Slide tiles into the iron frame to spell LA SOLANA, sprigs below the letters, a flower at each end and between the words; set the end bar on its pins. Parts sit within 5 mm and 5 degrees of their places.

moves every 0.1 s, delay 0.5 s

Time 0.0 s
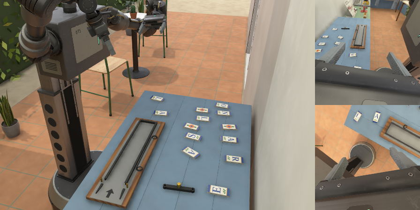C531 R453607542528594520542507410110e418538467 L494612615476533409406517531110e487635717

hold
R500498500 L500498500
R500493500e500493500 L500493500e500493500
R500486500e500486500 L500487500e500486500
R500480500e500480500 L500480500e500480500
R499475500e498478500 L499475500e501476500
R499473500e497477500 L499472500e502474501
R500477500e499478500 L500476500e501477500
R500479500e501479500 L500479500e500479500
R500479500e501479500 L500479500e500479500
R500479500e500479500 L500479500e500479500
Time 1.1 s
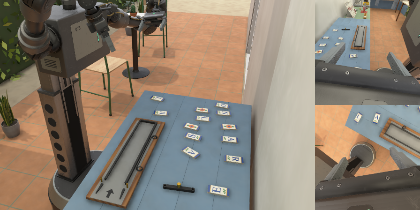C531 R453602542528594520542507410110e418534467 L495608615476533409406516531110e487630717

R500479500e500479500 L500479500e500479500
R500478500e500478500 L500478499e500479500
R499478499e500478500 L500478499e500478500
R500479499e500478500 L500478500e500479500
R500479500e500478500 L499478500e500479500
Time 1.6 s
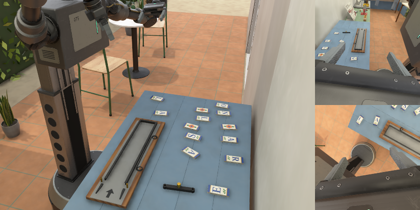C531 R453590542528594520542507410110e417523467 L494595615476533409406516531110e487618717

R500480500e501479500 L499479500e500480500
R500479500e501478500 L500479500e500479500
R500480500e501478500 L500480500e499479500
R499483500e503480500 L500484500e498482500
R499490500e503487500 L500490500e498489499
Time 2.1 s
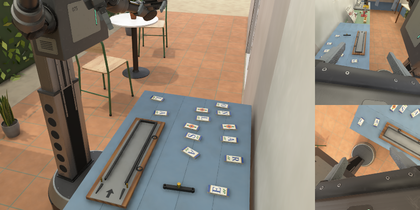C531 R453579542528594520542507410110e417512467 L495585614476533409406517531110e487607717

hold
hold
hold
hold
hold
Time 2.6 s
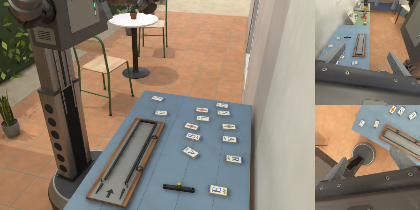C531 R453570542528594520542507410110e418501467 L494575615476533409406517531110e487597717

hold
B500500506
B501500517
B502500530
L500500502 B503500542
B504500553
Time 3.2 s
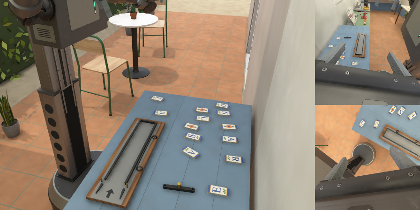C531 R453569542528594520542507410110e418500467 L495574615476533409406516531110e487596717

R501499502 L500500502 B504500561
B505500567
B505500573
R500500500 B505500575
B505500576
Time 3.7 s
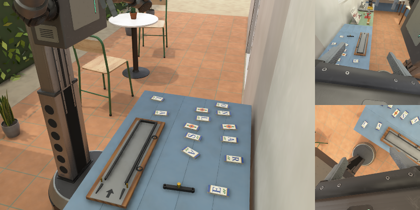C531 R457569547527594523550507413110e429500469 L493574622483533407404517523110e477596724

B505500573
B505500571
B504500563
B504500556
B503500545
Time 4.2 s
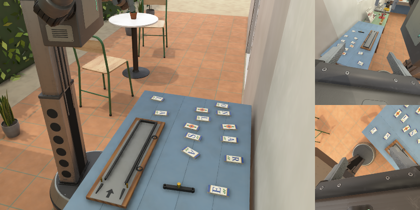C531 R470569566520594529570507429110e463500483 L485574647508533406401516497110e443596741

B503500534
R500500498 B502500521
B501500508
R500500498 L501500498
hold
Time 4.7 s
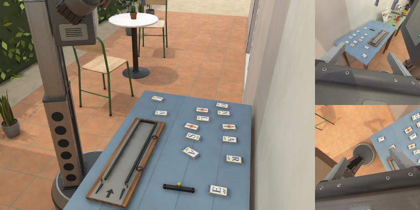C531 R477569586512594533586507449110e491500504 L471574669531533411405516473110e407596749

hold
hold
hold
R503503498500500500460e496498494
R507508494500500500460e489494487
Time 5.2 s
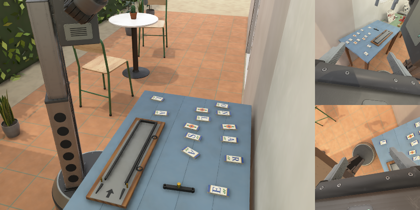C531 R478569591510594533589507455110e498500511 L466574674537533413407516466110e397596749

R512512489500501500460e472481481
R515513487500502500460e457470481
R517513486500503500463e454468486
R524516483500506500500e463477492
R535522478500510499500e489497490
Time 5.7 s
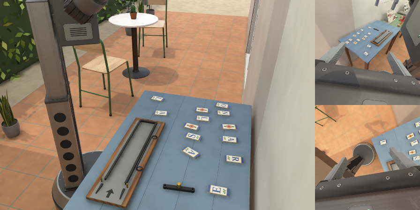C531 R478569591510594533589506455110e497499510 L466574674537533413407516466110e397596749

R543527474500514499500e514516487
R547530471500517499500e528529484
R547529470499518499500e527529486
R546529470499519499500e522527489
R543528472499519498500
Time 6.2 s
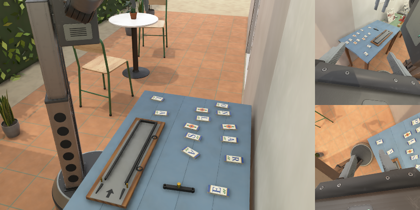C531 R486576585511594533587506451056e480488502 L466574673537533413407517467110e397596749

R542528473499519498500e521530490
R543530473499519498500e524537488
R544532471499520499500e525542487
R543533470499520499500e520537491
R542534470499520498500e519539491
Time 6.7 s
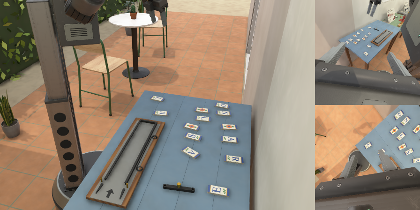C531 R509590572521594528570505429056e490499496 L467574673537533413407516466110e397596749

R537535471499519498500e516538493
R534537472499519498500
R531540472499519498500e513537495
R528543471499519498500e513540496
R522547471499519499500e511537497
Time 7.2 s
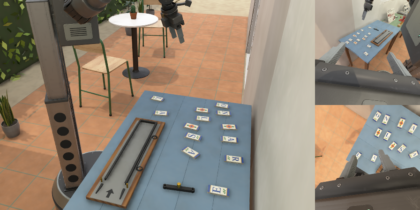C531 R531605558530594518544503410056e500516490 L466574673537533413407516466110e397596749

R515550471499519499500
R506551474499519498500e508538498
R498553476499519498500e506543496
R492553479500519498500e507540501
R488554479500519499500
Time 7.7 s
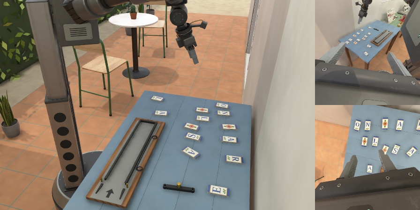C531 R547624544536593506513501401056e507535486 L466574674537533413407517466110e397596749

R487553480500517499500
R488553481499514499500e500542499
R492550482499510499500e496542497
R496544484500507499500e495533496
R500534487
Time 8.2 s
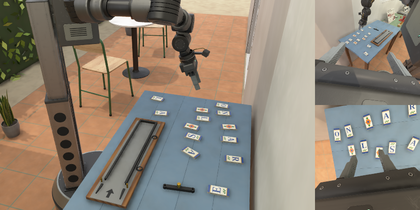C531 R550650531538592493481500402056e511553486 L466574673537533413407516466110e397596749

R502524492
R502513496500500500500
hold
hold
hold
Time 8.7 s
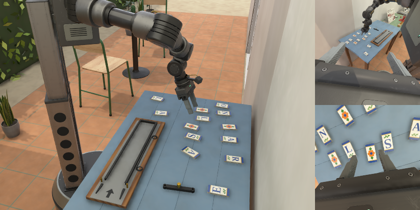C531 R546675522536592483459500409056e511572486 L466574673537533413407517466110e397596749

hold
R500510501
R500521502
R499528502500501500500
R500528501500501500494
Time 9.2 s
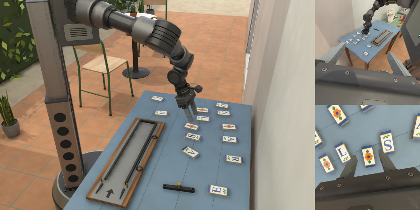C531 R547682520536592483459500409056e510576486 L466574673537533413407516466110e397596749

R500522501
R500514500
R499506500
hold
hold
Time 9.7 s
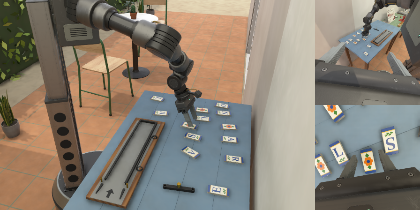C531 R547690521536592483458500409056e510581488 L466574673537533413407516466110e397596749

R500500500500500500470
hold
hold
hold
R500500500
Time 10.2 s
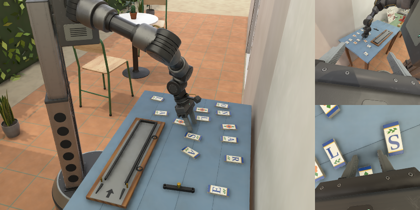C531 R546695521536592483458500409050e510585490 L466574673537533413407517466110e397596749

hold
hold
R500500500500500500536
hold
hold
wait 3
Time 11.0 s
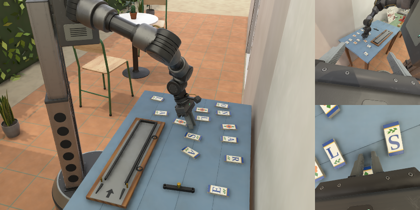C531 R547695521536592483458500409020e510585490 L466574673537533413407516466110e397596749

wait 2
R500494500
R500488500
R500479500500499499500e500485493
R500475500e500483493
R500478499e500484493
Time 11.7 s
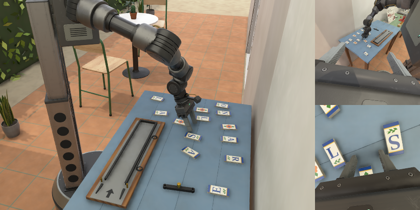C531 R547695521536592483458500409056e510585490 L466574673537533413407516466110e397596749

R500485500e501488496
R500492500e500495498
R500497500e500498499
hold
hold
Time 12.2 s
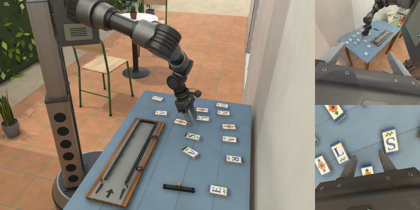C531 R547687521537591483459500409056e510580488 L466574673537533413407516466110e397596749

hold
R497499503500500499500
R493498506499500498500
R486498510498499495500
R481498514496498492500
R478498516495498490500
R479498517495498489500
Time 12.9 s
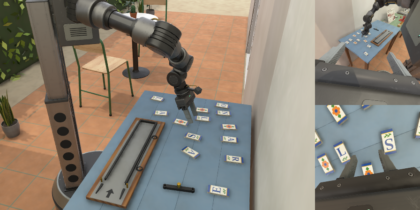C531 R546684521537591483459500409056e510578487 L466574673537533413407516466110e397596749

R485500514
R490503509499499497500
R495503504
hold
hold
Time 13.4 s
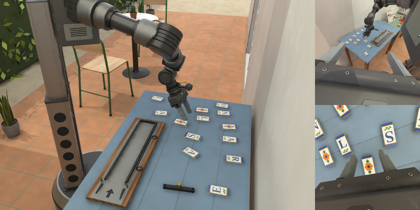C531 R539683526546586480460500408056e512581491 L466574673537533413407516466110e397596749

hold
hold
R500508500499501499500
R500517500
R500524500
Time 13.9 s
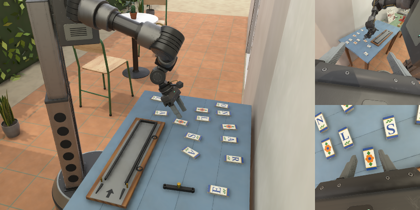C531 R534684530552583479462501408056e514585498 L466574673537533413407516466110e397596749

R500524499500500500494e492518496
R500519499e492515495
R499511499
R500504500
hold
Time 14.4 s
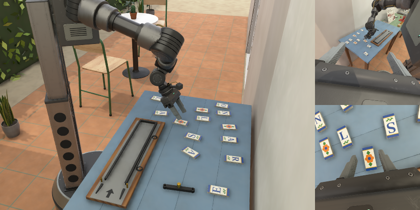C531 R534687530553582478461500408056e514588499 L466574673537533413407516466110e397596749

R500500500
R500500500500500500470
hold
hold
hold
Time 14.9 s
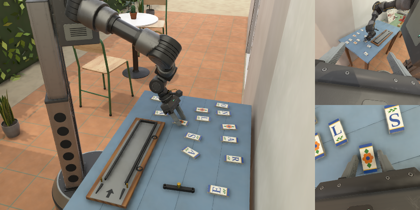C531 R534695530553582478461500408050e512594498 L466574673537533413407517466110e397596749

hold
hold
R500493500
R498485498
R493477489
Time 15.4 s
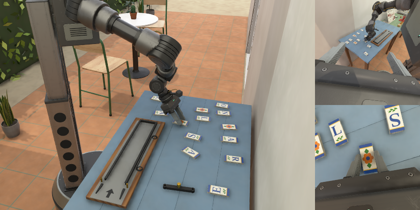C531 R535695530553582478461500408034e512594498 L466574673537533413407516466110e397596749

R486473477
R478475464
R473480455500499500500
R470486451500498500500e455483434
R469490451500498500500e440483427
R469492453501498500500e425484429
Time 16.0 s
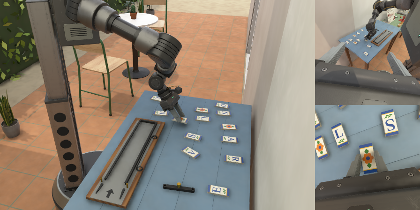C531 R533688527553582478461500408034e511591496 L466574674537533413407516466110e397596749

R470491454501498500500e418485437
R471491453
R472491451500498499500
R472493449500497499500
R471495448
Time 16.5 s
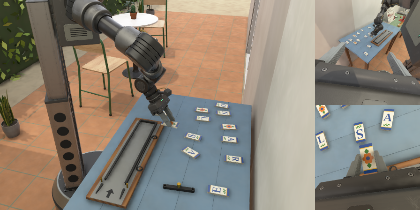C531 R519680505553582478463500407034e495582468 L466574673537533413407516467110e397596749

R470497448500498499500
R469498448500498499500
R469499449500498499500e476477494 Le500499500
R469499449500498500500
R469501449499498500500
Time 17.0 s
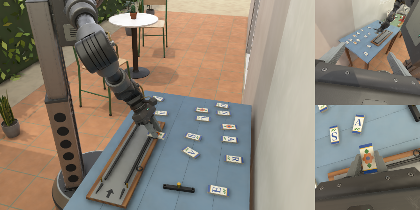C531 R505677480553583480465500406034e461573445 L466574673537533413407517467110e397596749

R469501449e494487500
R469503450500499500500e500492500
R469504449500498500500e505499501
R470505450e509508502
R469507450499499500500e512517501
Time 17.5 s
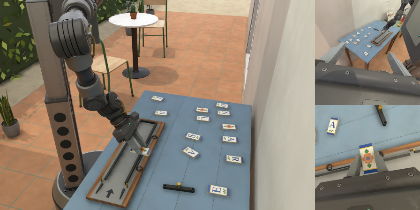C531 R489676454554582482469500405034e446561441 L466574673537533413407516466110e397596749

R472510454499499500500e509524502
R475512459
R482513471
R489512482
R495509492
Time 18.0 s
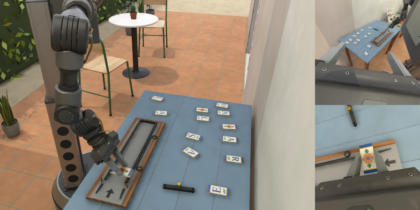C531 R474678429555582484472500404034e446559441 L466574673537533413407516466110e397596749

hold
R500500500500500500500
hold
hold
R499507501
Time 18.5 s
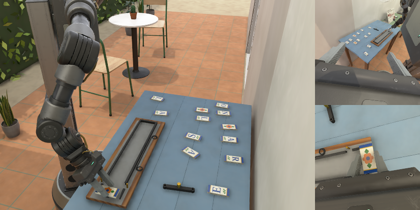C531 R465684413555582484473500404034e449572442 L466574673537533413407517466110e397596749

R499513502
R499515503
R499511502500500500500e497509501
R500507503
R500504504500500501510
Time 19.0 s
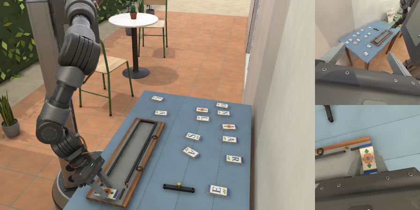C531 R465684413555582484473500404034e449574442 L466574673537533413407517466110e397596749

R503501508500500501508
R504501513
R506500517
R507500522
R507499526
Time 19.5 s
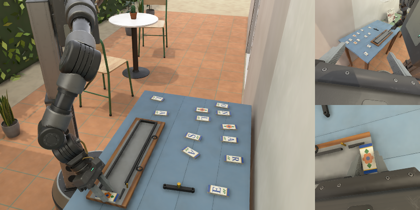C531 R465690414555582484473500404034e449579443 L466574673537533413407516467110e397596749

R508499528
R508499529
R508500527
R507500522
R504500515
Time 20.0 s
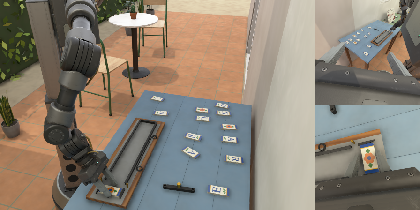C531 R467690422554582484472500404042e449576443 L466574673537533413407516466110e397596749

R502500508
hold
hold
hold
R500493500
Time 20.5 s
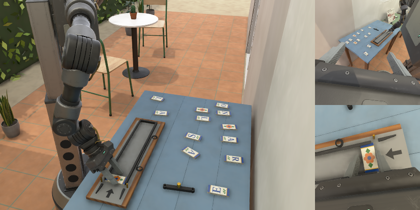C531 R470690435554582484472500404042e450574442 L466574673537533413407516466110e397596749

R502486502
R511481511
R521480523501499500514
R531482534
R536486540
R539490543500499501500
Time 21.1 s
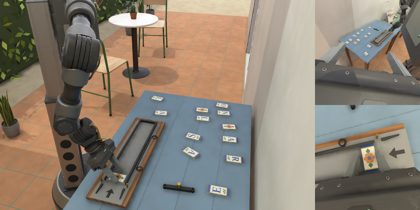C531 R471689436554582484473500404042e450573442 L466574673537533413407516466110e397596749

R539492543
R540493543501498501500
R539495544501498502500
R540496544
R540497544501499502500
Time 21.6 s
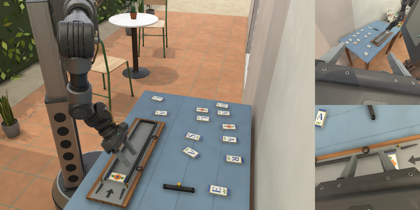C531 R483680450554583485473500404056e449563441 L466574673537533413407516466110e397596749

R539497543
R539497543500499501500
R539498543500498502500
R540499543
R540500543500499502500
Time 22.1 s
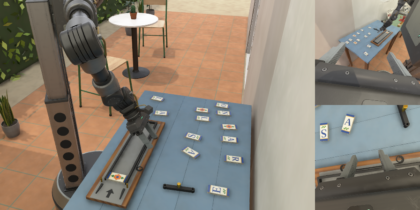C531 R503678472553584487475500403056e453566442 L466574673537533413407517466110e397596749

R539500544500499502500
R539500543500499502500
R539501543500499502500
R539502544
R538503543500499501500
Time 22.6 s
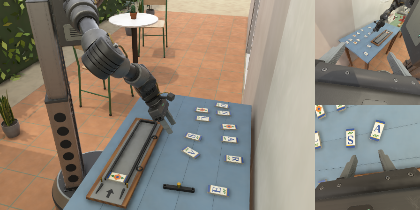C531 R523677494551585489477501403056e465579448 L466574673537533413407517466110e397596749

R539504544500498501500
R539506542
R536508540500499501500e530511542
R530509535e525508538
R521509524
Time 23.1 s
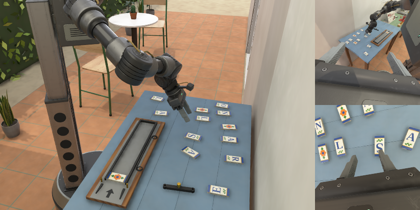C531 R542677516549586490479501402056e486593464 L466574673537533413407517466110e397596749

R513509514
R505506505
hold
hold
hold
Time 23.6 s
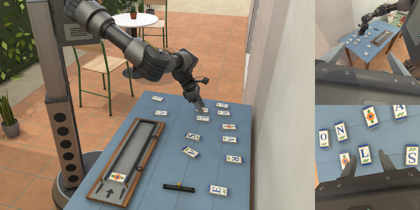C531 R560681536548587491481500402056e501600485 L466574673537533413407516466110e397596749

hold
R500510499
R500519498500501501500
R500526498
R501525499500501500494
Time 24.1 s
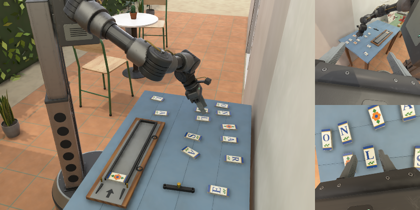C531 R562683538548587491481500402056e503602489 L466574673537533413407517466110e397596749

R500520499
R500512500
hold
R499502500
hold
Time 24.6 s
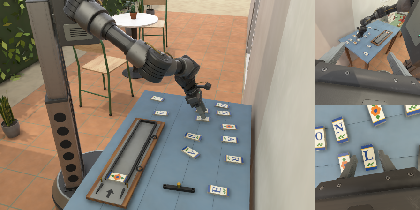C531 R562691538547588490480500402056e503604491 L466574673537533413407516466110e397596749

R500500500500500500470
R500500500
hold
hold
hold
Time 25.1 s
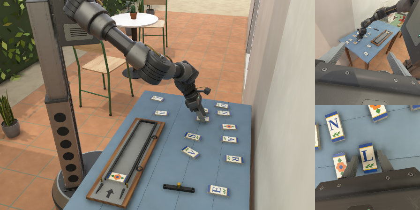C531 R562695538547588490480500402050e502607492 L466574673537533413407517466110e397596749

hold
R500493500
R499485498
R492477489
R483475479
R474477467
R468481459
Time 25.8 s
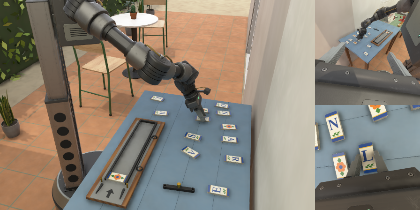C531 R562695538547588490480500402034e502607492 L466574673537533413407516466110e397596749

R464486455
R464489455501501500500
R464491454
R463492454500501500500
R463494455
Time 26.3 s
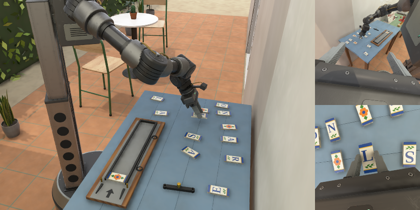C531 R555684528548587490480500402034e499601482 L466574674537533413407516467110e397596749

R463495455500501501500
R463496454
R464496454500501500500
R464497454
R463497455500501500500
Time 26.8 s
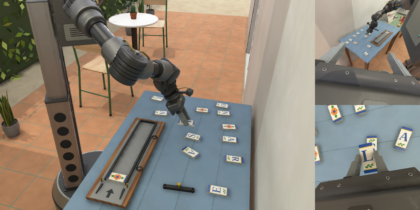C531 R537679505548587490478500402034e482591460 L466574673537533413407516467110e397596749

R463498455
R463499454500501500500
R463499453
R463499453500501499500
R463500455
